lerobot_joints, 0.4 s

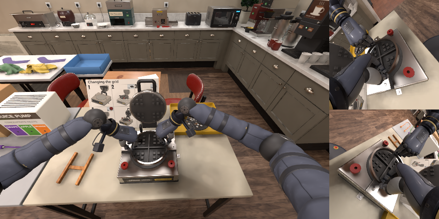R joints 57 29 -67 94 82 -73 -42, 477 -35 914, 1 -11 -99, -13 99 -11, 0, tips 15 40 124, 16 53 125, 6 45 63, -10 42 56, -22 42 51. L joints 49 46 -60 108 79 -69 -32, 455 132 916, -1 10 -99, -13 99 10, 0, tips 15 -41 124, 16 -55 125, 6 -45 63, -10 -42 56, -22 -41 51. Torso joints 749. Base. Camera 132 -5 1465, 72 -5 -69, -6 -100 0
{"right_j1.pos": 56.7, "right_j2.pos": 28.7, "right_j3.pos": -67.1, "right_j4.pos": 94.2, "right_j5.pos": 81.6, "right_j6.pos": -73.2, "right_j7.pos": -41.8, "right_grip.pos": 0, "right_thumb_x.pos": 15.2, "right_thumb_y.pos": 39.7, "right_thumb_z.pos": 124.1, "right_index_x.pos": 16.4, "right_index_y.pos": 53.1, "right_index_z.pos": 125.4, "right_middle_x.pos": 6.4, "right_middle_y.pos": 44.9, "right_middle_z.pos": 62.9, "right_ring_x.pos": -10.5, "right_ring_y.pos": 41.9, "right_ring_z.pos": 56.2, "right_little_x.pos": -22.1, "right_little_y.pos": 41.9, "right_little_z.pos": 50.6, "left_j1.pos": 48.8, "left_j2.pos": 46.5, "left_j3.pos": -60.2, "left_j4.pos": 107.9, "left_j5.pos": 79.3, "left_j6.pos": -68.8, "left_j7.pos": -31.7, "left_grip.pos": 0, "left_thumb_x.pos": 15.1, "left_thumb_y.pos": -41.3, "left_thumb_z.pos": 123.7, "left_index_x.pos": 16.2, "left_index_y.pos": -54.9, "left_index_z.pos": 125.3, "left_middle_x.pos": 6.4, "left_middle_y.pos": -44.9, "left_middle_z.pos": 62.9, "left_ring_x.pos": -10.5, "left_ring_y.pos": -42.5, "left_ring_z.pos": 55.8, "left_little_x.pos": -21.9, "left_little_y.pos": -41.5, "left_little_z.pos": 50.6, "t1.pos": 748.7, "forward.pos": 0.0, "left.pos": 0.0, "turn_left.pos": 0.0}

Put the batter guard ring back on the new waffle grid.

{"right_j1.pos": 55.6, "right_j2.pos": 28.6, "right_j3.pos": -67.5, "right_j4.pos": 93.5, "right_j5.pos": 80.8, "right_j6.pos": -72.2, "right_j7.pos": -42.6, "right_grip.pos": 0, "right_thumb_x.pos": 16.2, "right_thumb_y.pos": 45.7, "right_thumb_z.pos": 122.1, "right_index_x.pos": 17.4, "right_index_y.pos": 47.1, "right_index_z.pos": 123.4, "right_middle_x.pos": 6.3, "right_middle_y.pos": 45.0, "right_middle_z.pos": 62.8, "right_ring_x.pos": -10.5, "right_ring_y.pos": 42.9, "right_ring_z.pos": 56.2, "right_little_x.pos": -21.7, "right_little_y.pos": 41.9, "right_little_z.pos": 50.5, "left_j1.pos": 47.7, "left_j2.pos": 46.2, "left_j3.pos": -60.7, "left_j4.pos": 107.0, "left_j5.pos": 78.5, "left_j6.pos": -67.6, "left_j7.pos": -32.6, "left_grip.pos": 0, "left_thumb_x.pos": 15.1, "left_thumb_y.pos": -46.3, "left_thumb_z.pos": 121.7, "left_index_x.pos": 17.2, "left_index_y.pos": -48.8, "left_index_z.pos": 123.3, "left_middle_x.pos": 6.4, "left_middle_y.pos": -44.9, "left_middle_z.pos": 62.8, "left_ring_x.pos": -10.7, "left_ring_y.pos": -42.7, "left_ring_z.pos": 55.6, "left_little_x.pos": -21.1, "left_little_y.pos": -41.6, "left_little_z.pos": 51.1, "t1.pos": 748.7, "forward.pos": -0.1, "left.pos": 0.0, "turn_left.pos": 0.0}
